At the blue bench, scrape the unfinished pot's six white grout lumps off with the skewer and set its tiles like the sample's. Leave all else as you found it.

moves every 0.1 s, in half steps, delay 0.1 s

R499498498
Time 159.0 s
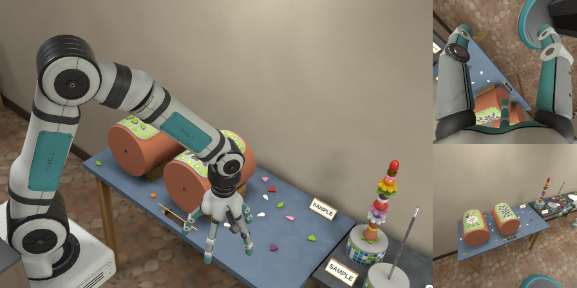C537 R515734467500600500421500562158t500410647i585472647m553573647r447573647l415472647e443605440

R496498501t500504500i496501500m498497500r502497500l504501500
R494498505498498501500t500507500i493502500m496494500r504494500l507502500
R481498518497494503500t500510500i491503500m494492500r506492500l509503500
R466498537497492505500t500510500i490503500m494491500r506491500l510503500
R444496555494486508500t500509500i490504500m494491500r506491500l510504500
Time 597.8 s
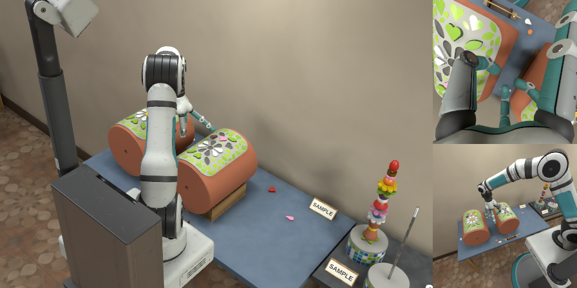C537 R478760605508598479475522594034t500475633i611464631m514520633r486520632l387463629e475655527

R426522439503560485500
R426530437504560486500
R429540437505560488500i501500499
R434556440508556491500
R441570442509554495500
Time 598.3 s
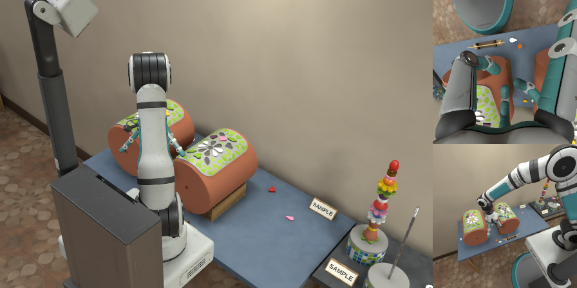C537 R459769589510597478532518593034t500475633i613463629m514520633r486520632l387463629e468651520

R455584446512552498500
R469596453513550500500
R489602465517548502500i502499498
R509604474517544502500
R527598485517540502500
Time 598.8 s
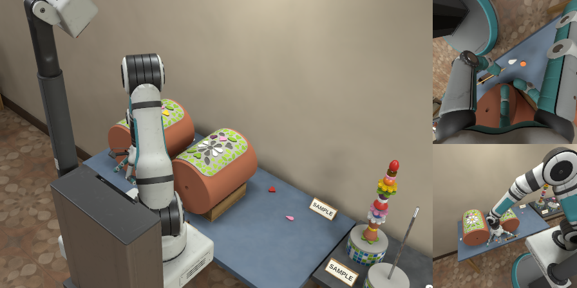C537 R450795578503599487571507570034t500475633i612464630m514520633r486520632l387463629e463653522

R535590495517534502500i501500499
R534570500515526503500
R528548503511516501500
R518528500507508499500
R510512499504504499500
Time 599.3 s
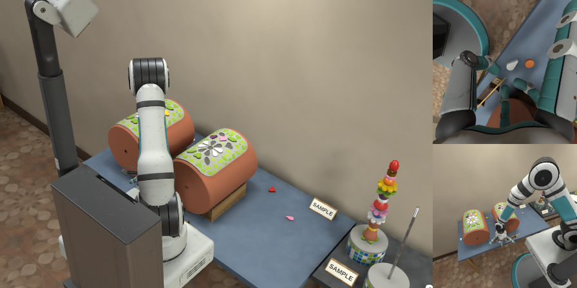C537 R458814577500600498586501551034t500475633i612464630m514520633r486520632l387463629e465660532

R504502499i502499498
hold
hold
Ri500500499
hold
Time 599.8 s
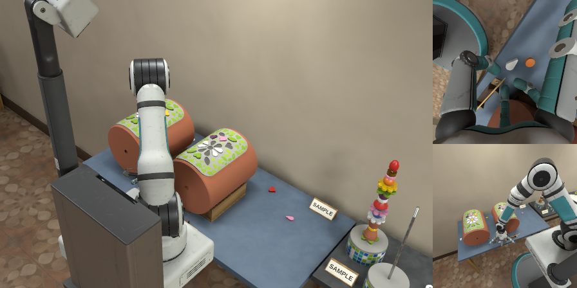C537 R459815578500600500587500550034t500475633i613463629m514520633r486520632l387463629e466661533

hold
Ri503499497
Ri504499496
Ri504499496
Ri504499496
R499500498
R495502504
R491506511
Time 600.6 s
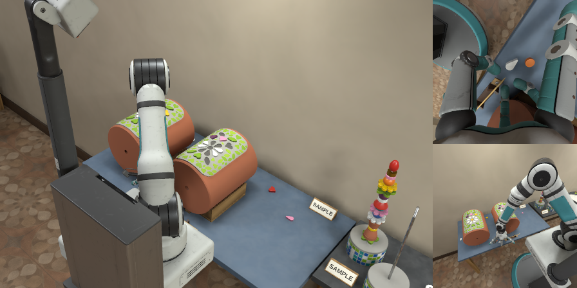C537 R459815578500600500587500550034t500475633i610464632m514520633r486520632l387463629e466661533

R489510515501500502500
R489512515
R492514509
R497518503
R503518497
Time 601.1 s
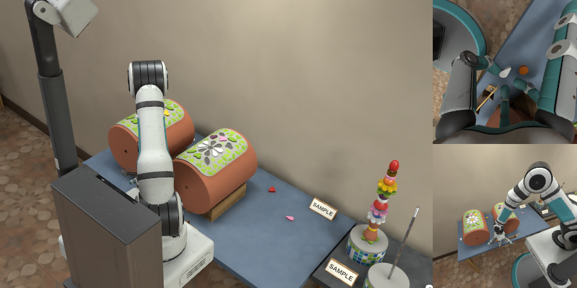C537 R456819581500600500587500550034t500475633i611464631m514520633r486520632l387463629e464664536

R505514496
R505510493
R502508493
R502504496
hold
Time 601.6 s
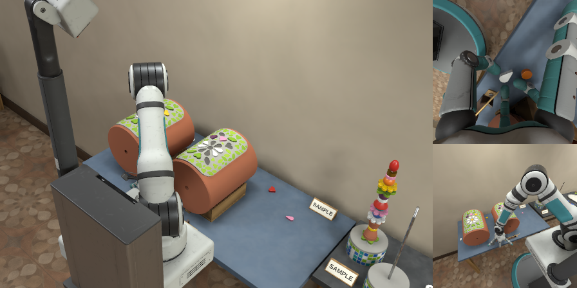C537 R457823581499600500587500550034t500475633i611464631m514520633r486520632l387463629e464667539

hold
hold
R500498497t500504499i502499498m498497500r502497500
Rt500505499m497496500r503496500
Rt500505500m497496500
Rt500504500m497496500r503496500
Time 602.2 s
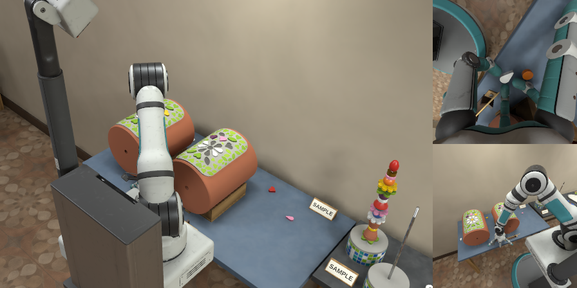C537 R457823581499600500587500550027t500479632i611464631m513518633r488518633l387463629e464667539

Rt500504500m497496500r503496500
Rt500504500m497496500r503496500
Rt500504500m497496500r503496500
Rt500505500m497496500r503496500
Rt500505500m497496500r503496500
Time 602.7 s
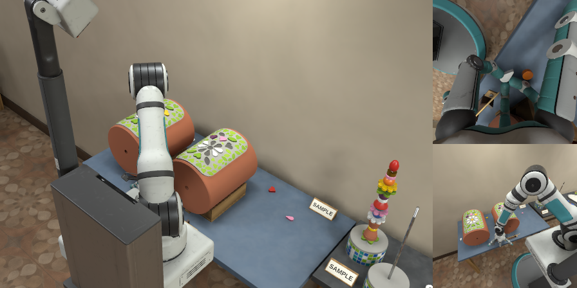C537 R457823581499600500587500550015t500484633i611464631m509512633r491512633l387463629e464667539

Rt500501499m499499499r501499499l501500501
R500500497t500502497i499500500m498497497r502497497l504501503
Rt500503496i498501502m498497496r502497496l506502505
Rt500505497i497501503m497496497r503496497l506502505
Ri498501502l505502504
